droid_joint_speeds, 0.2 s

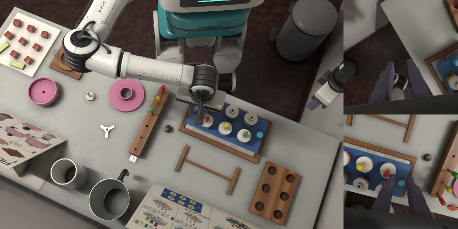R joints 106 24 -100 104 -77 83 -82, 414 -62 161, 0 0 -100, -35 -94 0, 27. L joints 97 66 -89 113 95 -95 87, 409 310 162, 0 0 -100, 64 -77 0, 28. Torso joints 369. Base. Camera 728 -158 1185, -29 1 -96, 7 100 -1

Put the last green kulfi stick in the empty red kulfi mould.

[0.16, 0.76, -0.06, 0.58, 0.02, 0.07, -0.18, 0.78, -0.01, 0.01, -0.01, 0.00, -0.01, 0.02, -0.01, 0.78, 0.007, 0.000, 0.000, 0.00]
